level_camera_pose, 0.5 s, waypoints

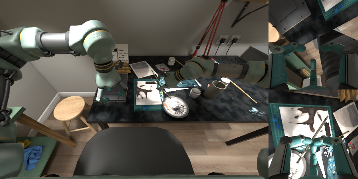R 159 436 432, -45 82 36, 57 -4 82, 4, tips 0 -14 132, 7 4 132, -7 5 132. L -101 339 273, 0 100 0, 100 0 0, 46, tips 0 31 133, 27 -15 133, -27 -15 132. Base. Head 0 47. Camera 1278, 0 74 68, 100 0 0
R540609358455582536557496582004t500500500i500500500m500500500 L475585318500600500600500500046t500500500i500500500m500500500 B500500500 E500500

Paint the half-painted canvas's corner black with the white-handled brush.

R528609388455582536558496582000t500503499i496498497m504498497 Li499500500m501500500
